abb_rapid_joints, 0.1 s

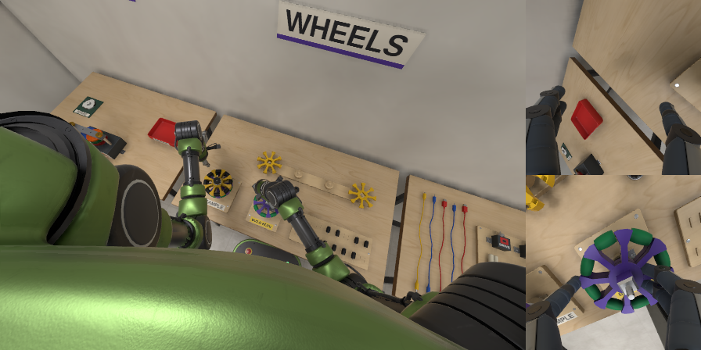R joints -46 -7 99 12 -54 161, 348 80 97, 0 0 -100, -49 -87 0, 80, tips 0 -53 145, 12 45 146, -12 45 147. L joints 24 0 101 0 -106 0, 488 405 147, 51 23 -83, -75 -34 -56, 126, tips 0 75 145, 12 -74 147, -12 -74 147. Torso joints 761. Base. Camera 90 17 963, 39 11 -91, 27 -96 0
T_ROB_R: MoveAbsJ [-45.8,-7.2,99.2,11.9,-53.8,161.0], vmax, fine, tool0;
T_ROB_R: g_MoveTo 80.0;
T_ROB_R: Set_thumb [0.0,-52.5,145.3];
T_ROB_R: Set_index [11.5,44.6,146.4];
T_ROB_R: Set_middle [-11.5,44.6,146.6];
T_ROB_L: MoveAbsJ [24.2,-0.3,100.6,0.0,-106.1,0.1], vmax, fine, tool0;
T_ROB_L: g_MoveTo 126.1;
T_ROB_L: Set_thumb [0.0,75.2,145.4];
T_ROB_L: Set_index [11.5,-74.1,146.5];
T_ROB_L: Set_middle [-11.5,-74.1,146.5];
Set_torso [761.2];
Set_base [0.0,0.0,0.0];

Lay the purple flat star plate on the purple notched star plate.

T_ROB_R: MoveAbsJ [-45.8,-7.2,99.5,11.8,-54.0,161.2], vmax, fine, tool0;
T_ROB_R: g_MoveTo 66.8;
T_ROB_R: Set_thumb [0.0,-52.0,145.3];
